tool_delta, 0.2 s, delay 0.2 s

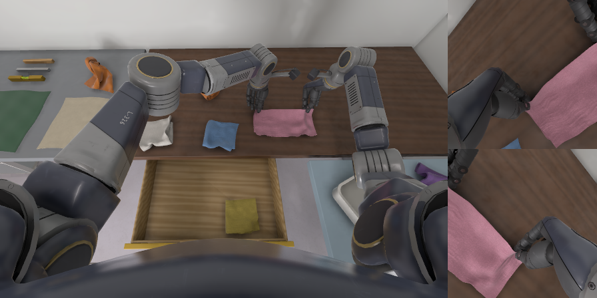R 326 575 469, 0 93 -37, -22 36 91, 0, tips 13 39 124, 22 48 125, 7 50 125, -12 47 122, -27 49 110. L 140 574 470, 1 93 -37, -19 -36 -91, 0, tips 14 -38 125, 21 -49 125, 4 -47 125, -13 -47 122, -28 -49 109. Base. Head 0 63. Camera 1413, 0 89 45, 100 0 0

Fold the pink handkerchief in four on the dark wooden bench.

R497516502501500500500t507541477i497478488m498488494r500500500l500500500 L497483502498500500501t506458476i497524488m501511493r500500500l500499500 E500500
